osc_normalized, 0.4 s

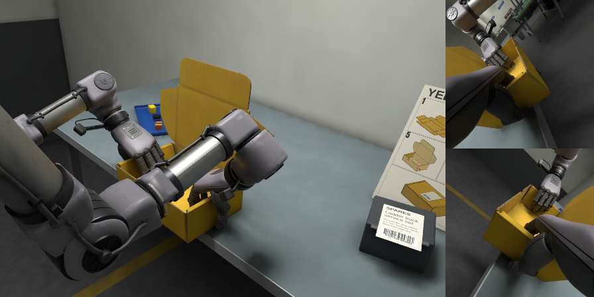R 474 -116 816, 1 4 -100, -5 100 4, 46, tips 15 17 125, 23 78 126, 5 78 125, -14 78 121, -35 78 110. L 460 111 823, 18 -9 -98, -5 99 -10, 27, tips 15 -29 123, 23 -71 125, 5 -72 125, -13 -72 122, -33 -70 110. Base. Camera 32 -557 1317, 65 60 -47, 69 -72 4

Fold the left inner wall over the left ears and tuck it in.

[0.000, 0.000, 0.000, 0.000, 0.000, 0.000, -0.05, 0.000, 0.000, 0.000, 0.000, 0.000, 0.000, 0.000, 0.000, 0.000, 0.000, 0.000, 0.000, 0.000, 0.000, 0.000, -0.004, 0.019, -0.001, 0.000, 0.000, 0.000, 0.81, 0.004, -0.045, -0.011, -0.007, 0.035, -0.004, 0.000, 0.029, -0.004, 0.001, 0.007, -0.006, 0.003, 0.017, -0.003, 0.000, 0.000, 0.000]
